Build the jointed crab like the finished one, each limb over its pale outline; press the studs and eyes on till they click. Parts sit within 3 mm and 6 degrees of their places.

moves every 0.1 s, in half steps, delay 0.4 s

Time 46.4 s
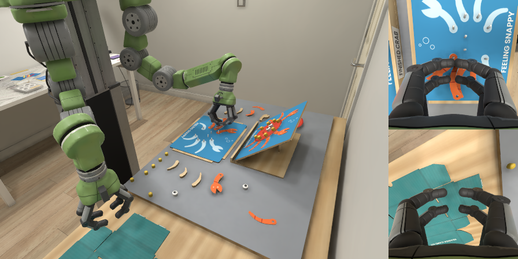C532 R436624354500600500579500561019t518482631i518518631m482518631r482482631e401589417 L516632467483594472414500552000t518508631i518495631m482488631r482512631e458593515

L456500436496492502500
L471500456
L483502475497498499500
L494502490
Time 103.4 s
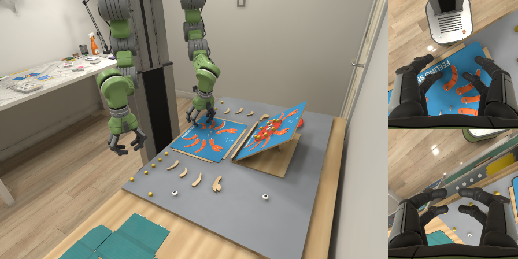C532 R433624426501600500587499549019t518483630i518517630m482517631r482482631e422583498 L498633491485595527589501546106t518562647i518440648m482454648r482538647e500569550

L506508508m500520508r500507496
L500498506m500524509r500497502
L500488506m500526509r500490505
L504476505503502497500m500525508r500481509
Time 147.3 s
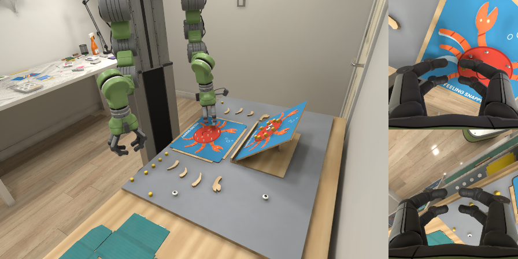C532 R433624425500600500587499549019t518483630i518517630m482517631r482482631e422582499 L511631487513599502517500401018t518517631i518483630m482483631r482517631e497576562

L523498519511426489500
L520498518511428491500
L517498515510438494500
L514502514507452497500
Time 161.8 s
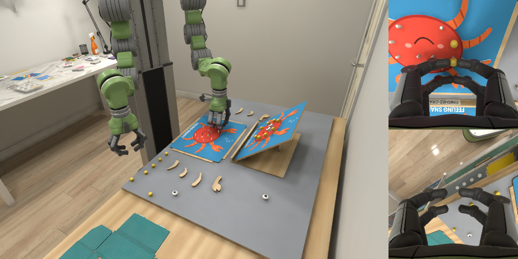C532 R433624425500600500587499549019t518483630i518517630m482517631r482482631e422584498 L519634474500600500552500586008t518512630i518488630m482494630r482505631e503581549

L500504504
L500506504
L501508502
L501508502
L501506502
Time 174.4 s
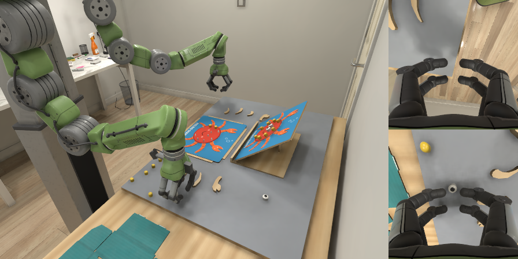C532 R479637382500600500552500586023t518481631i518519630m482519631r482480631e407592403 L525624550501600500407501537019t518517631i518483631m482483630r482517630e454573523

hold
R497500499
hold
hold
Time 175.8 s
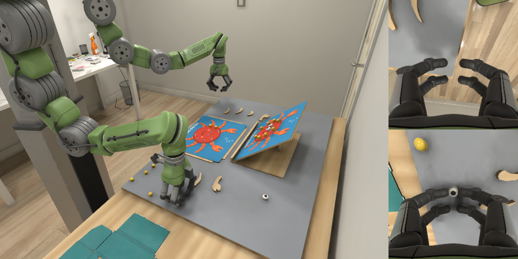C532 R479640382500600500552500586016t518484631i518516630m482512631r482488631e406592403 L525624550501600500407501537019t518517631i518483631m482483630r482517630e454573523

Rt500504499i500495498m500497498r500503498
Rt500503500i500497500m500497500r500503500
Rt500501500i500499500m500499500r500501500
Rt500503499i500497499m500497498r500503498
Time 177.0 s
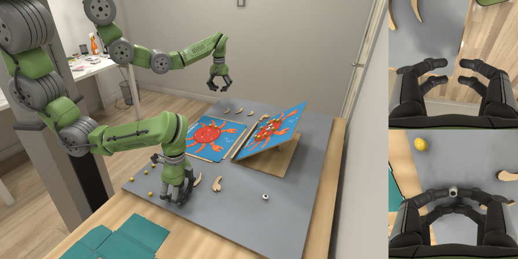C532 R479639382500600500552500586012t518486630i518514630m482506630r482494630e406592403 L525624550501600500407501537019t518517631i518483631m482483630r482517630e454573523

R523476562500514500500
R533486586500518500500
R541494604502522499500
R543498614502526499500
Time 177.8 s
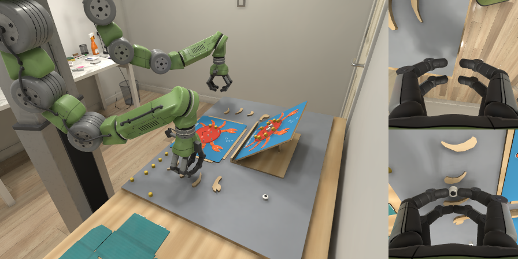C532 R489632408500600499568500574012t518486630i518514630m482506630r482494630e415590407 L526624550501600500407501537019t518517631i518483631m482483630r482517630e454573523

R543498614504524498500
R544498614504526498500
R543498610501526497500
R537500595501522497500
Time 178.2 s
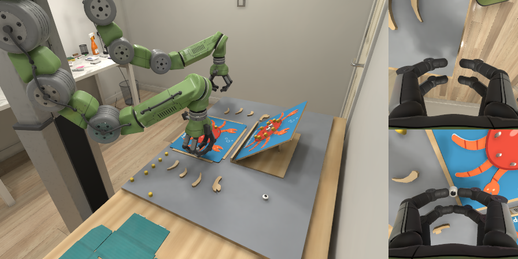C532 R499632433499600499581501559012t518487630i518514630m482506630r482494630e426588415 L526624550501600500407501537019t518517631i518483631m482483630r482517630e454573523

R526502574504516498500
R518504549504510498500
R511504528501506497500
R503504512
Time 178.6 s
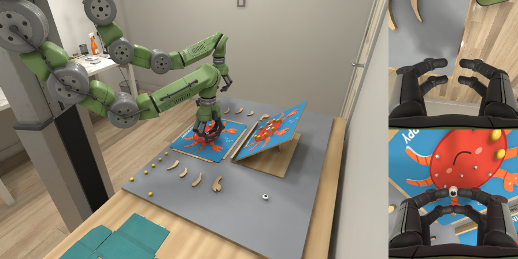C532 R509632458499600499591501542012t518487630i518514630m482506630r482494630e437581427 L526624550501600500407501537019t518517631i518483631m482483630r482517630e454573522

R500504500
R498504496502500499500
hold
R497500499
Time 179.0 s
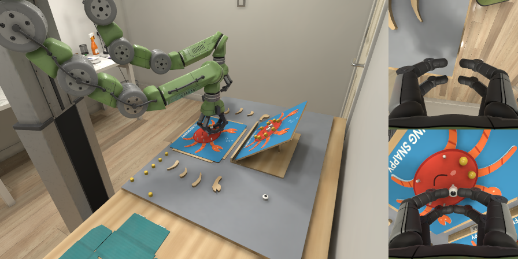C532 R511633464500600499592500539012t518487630i518514630m482506630r482494630e441577431 L526624550501600500407501537019t518517631i518483631m482483630r482517630e454573522

hold
hold
hold
R495502498
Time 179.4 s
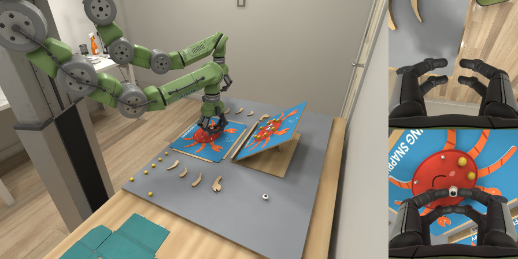C532 R511634464500600500592500539012t518487630i518514630m482506630r482494630e441578431 L526624550501600500407501537019t518517631i518483631m482483630r482517630e454573522

R493506499
R495508498
R497508499
R497506499
R497504499
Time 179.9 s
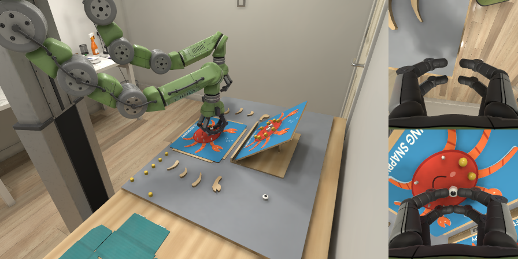C532 R510635464500600500592500539012t518487630i518514630m482506630r482494630e440578430 L526624550501600500407501537019t518517631i518483631m482483630r482517630e454573522

hold
R497500497
hold
hold
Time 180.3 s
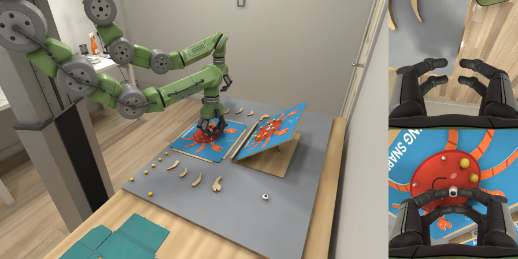C532 R510637464500600500592500539012t518487630i518514630m482506630r482494630e440578430 L526624550501600500407501537019t518517631i518483631m482483630r482517630e454573522

Rt500504498i500493497m500493497r500506497
R499496498t500501499i500498499m500498499r500502499
R499486498t500499500i500501500m500501500r500499500
R498480501t500499500
R497484499t500498500i500502500m500502500r500498500
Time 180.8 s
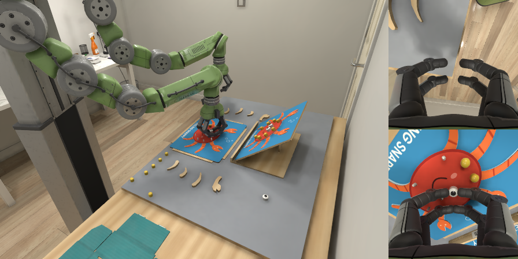C532 R510637464500600500592500539012t518487630i518515630m482506630r482494630e440579430 L526624550501600500407501537019t518517631i518483631m482483630r482517630e454573522

Rt500498500i500502500m500502500r500498500
Rt500495500i500505500m500507500r500493500
Rt500497500i500504500m500509500r500491500
Rt500499500i500501500m500508500
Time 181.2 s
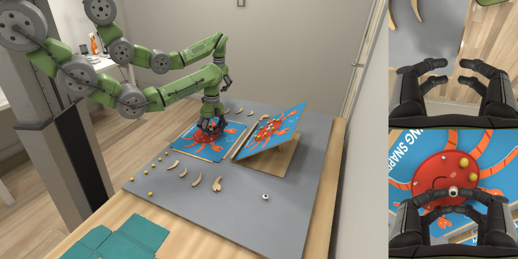C532 R510635464500600500592500539015t518485631i518516631m482507630r482493630e440578430 L526624550501600500407501537019t518517631i518483631m482483630r482517630e454573522

R497500499t500508500i500495500m500495500r500505500
R500500500m500495500r500505500
R500500500i500495500
Rt500504500i500495500m500495500r500505500
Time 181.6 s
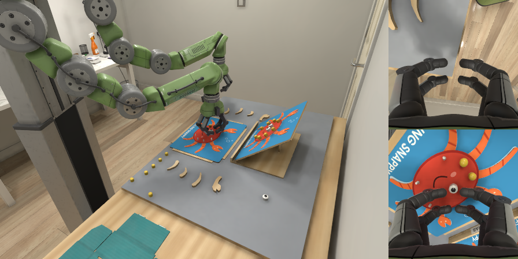C532 R510634464500600500592500539023t518481631i518520631m482514630r482486630e440578430 L526624550501600500407501537019t518517631i518483631m482483630r482517630e454573522

Rt500503500i500495500m500495500r500505500
R497500497t500503500i500495500m500495500r500505500
R497502497t500504500i500495500m500496500r500504500
R497502499t500504500i500495500
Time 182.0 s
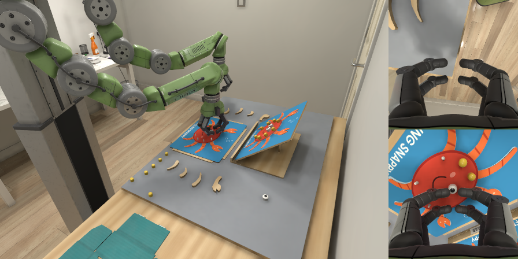C532 R511635464500600500592500539009t518489631i518514631m482510630r482490631e441578431 L526624550501600500407501537019t518517631i518483631m482483630r482517630e454573522

R497506499t500504500i500495500
R497514499t500500499i500498499m500496498r500504498
R497526497t500502498i500495497m500493496r500508496
R495540498t500504497i500492495m500489493r500511493
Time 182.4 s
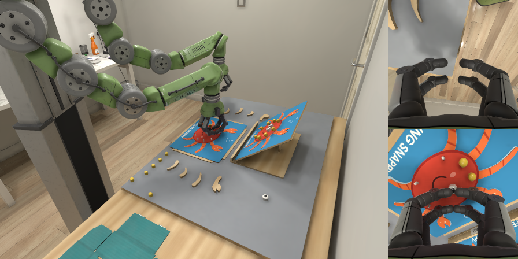C532 R511635464500600500592500539000t518493630i518509631m482507631r482493632e441578431 L525624550501600500407501537019t518517631i518483631m482483630r482517630e454573522

R495544498499500503500t500506499i500491496m500489493r500511493
Rt500504501
R491536495i500493499
hold
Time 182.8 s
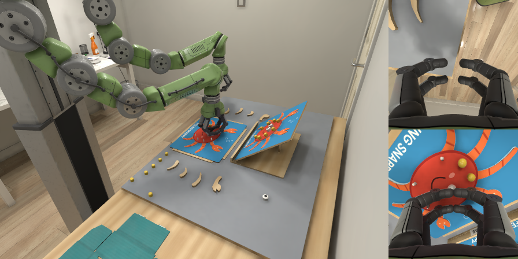C532 R511636464501600501592499539000t518494627i518507628m482506631r482494632e441578431 L525624550501600500407501537019t518517631i518483631m482483630r482517630e454573522

hold
R491510495t500502503i500494500m500491494r500508494
R491490495t500496505i500502503m500500497r500500497
R495484498t500488505i500510503m500510499r500490499
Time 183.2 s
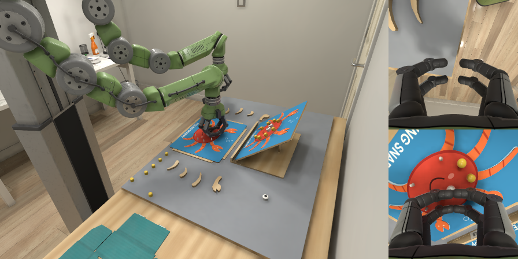C532 R511637464500600503592499539000t518495625i518507626m482506631r482495631e442577430 L525624550501600500407501537019t518517631i518483631m482483630r482517630e454573523

R494484496t500486504i500513503m500514500r500486500
R493482488t500490502i500511502r500488501
R491484473497496497500t500495500
R494488453495492498500
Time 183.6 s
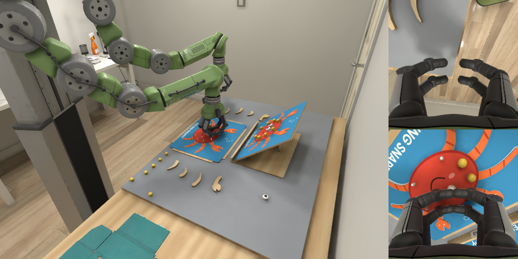C532 R511635464499600501592500539002t518491629i518509629m482507630r482493630e441578430 L526625551500600499407501537019t518517631i518483631m482483630r482517630e454573523

R495496429493488499500
R495498403491484495500
R493498382489480494500
R491498372489478494500
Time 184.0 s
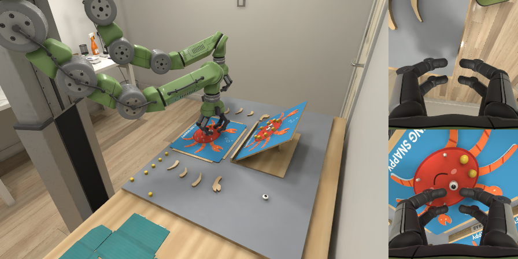C532 R510633460501600499591500541022t518481631i518519631m482519631r482481631e439579428 L525624550501600500407501537019t518517631i518483631m482483630r482517630e454573522

R495498372489478494500
R509498373489478494500
R525498377489478494500
R545498382488478492500
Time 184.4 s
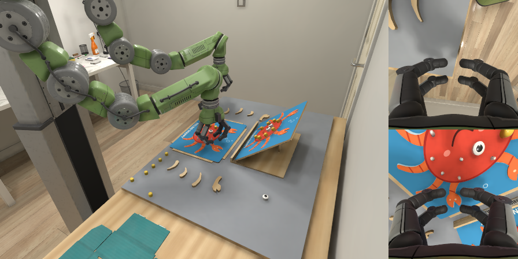C532 R509632439505600494585499552023t518480630i518520631m482520631r482481631e432585419 L526624550501600499407501537019t518517631i518483631m482483630r482517630e454573522

R558498390490478491500
R575496398489478489500
R582496406489478489500
R588496410491478489500
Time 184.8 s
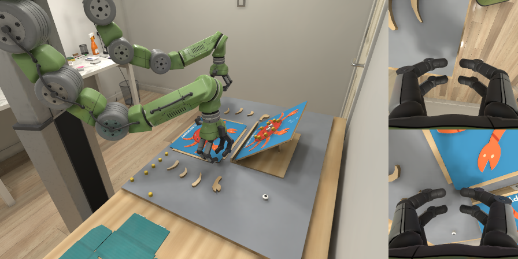C532 R514632409512598487574500567023t518480630i518520631m482520631r482481631e431586410 L525624550501600500407501537019t518517631i518483631m482483630r482517630e454573523

R587498412493480488500
R575500426494482490500
R559502443494486492500
R539504463497490493500
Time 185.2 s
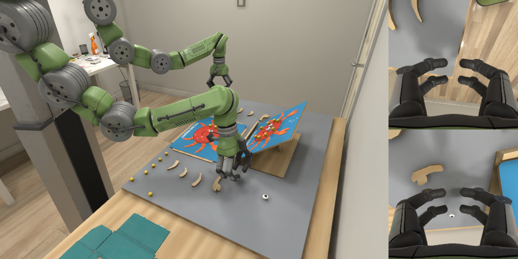C532 R529632390519597483564500577023t518480630i518520631m482520631r482481631e442580404 L526624550501600500407501537019t518517631i518483631m482483630r482517630e454573523

R523506478498494494500
R509504490
R501502497
hold
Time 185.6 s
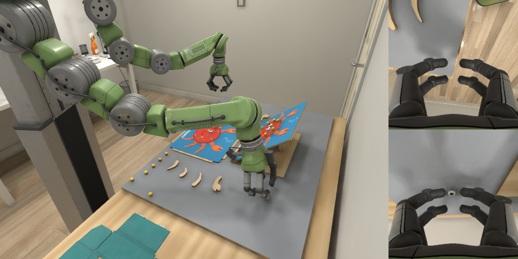C532 R545633376527595482554501584023t518480630i518520631m482520631r482481631e451572398 L526624550501600500407501537019t518517631i518483631m482483630r482517630e454573523

hold
hold
hold
hold
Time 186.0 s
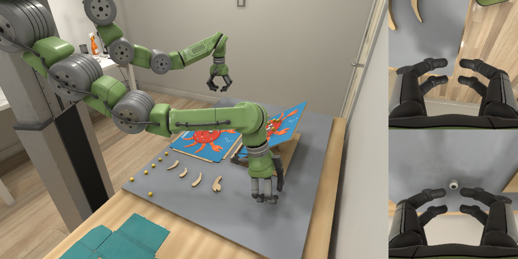C532 R547634373528594482552500585023t518480630i518520631m482520631r482481631e452571397 L525624550501600500407501537019t518517631i518483631m482483630r482517630e454573523

hold
hold
R498498501
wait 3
R497506499
R498514501501498497500
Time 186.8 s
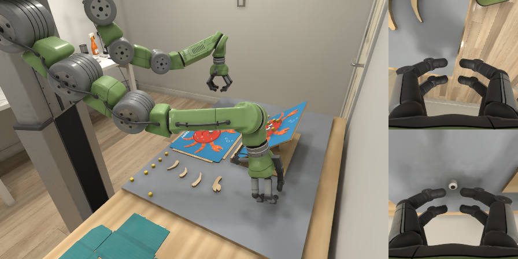C532 R547634374529594482552500585023t518480630i518520631m482520631r482481631e453571397 L526624550501600500407501537019t518517631i518483631m482483630r482517630e454573523

R498518501
R496516500500500500500
R497510499
R497506499
hold
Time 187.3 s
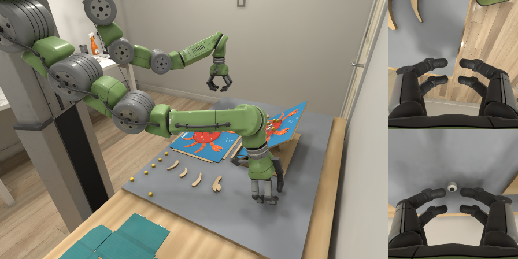C532 R547636374530594483552499586023t518480630i518520631m482520631r482481631e452572397 L526624550501600500407501537019t518517631i518483631m482483630r482517630e454573523

hold
hold
Rt500504500i500497500m500497500r500503500
Rt500506500i500495500m500495500r500505500
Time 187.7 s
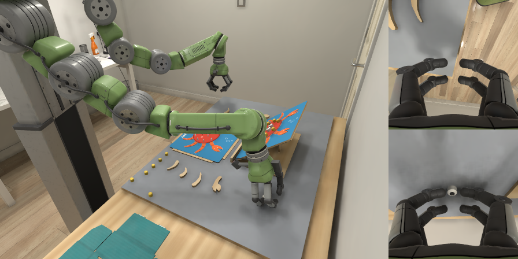C532 R547638374529594482552500585023t518480630i518520631m482520631r482481631e453571397 L526624550501600500407501537019t518517631i518483631m482483630r482517630e454573523

Ri500495500r500505500
Rt500504500i500495500m500495500r500505500
Rt500498500i500499500m500495500r500505500
Rm500495500r500505500
Ri500500499m500495500r500505500
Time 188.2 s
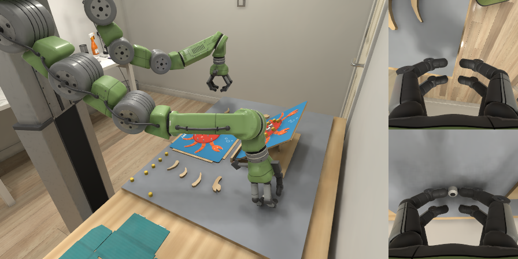C532 R547638374529594482552500585015t518485630i518516631m482516631r482484631e453571397 L526624550501600500407501537019t518517631i518483631m482483630r482517630e454573523

Rm500495500r500505500
Rm500495500r500505500
Rm500495500r500505500
Rt500503499i500497499m500498498r500502498
